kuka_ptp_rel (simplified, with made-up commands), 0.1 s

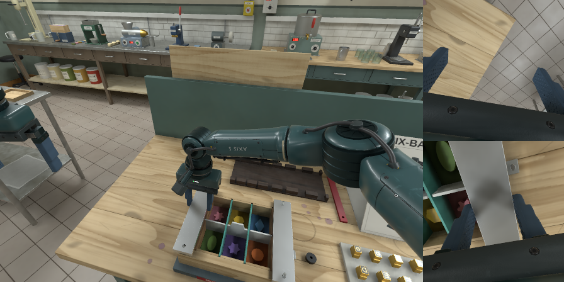R joints 86 1 -107 65 -83 73 -102, 492 34 100, -6 2 -100, 27 96 0, 49. L joints 133 68 -125 104 -74 92 -149, 422 371 316, 1 0 -100, 0 100 0, 110. Torso joints 510. Base. Head 0 36. Camera 117 0 594, 81 0 -59, 0 -100 0

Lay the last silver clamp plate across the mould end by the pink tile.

R: PTP_REL {A1 -0.45, A2 -0.09, A3 -0.19, A4 -0.31, A5 -0.23, A6 -0.35, A7 -0.14}
R: GRIP(38.8)
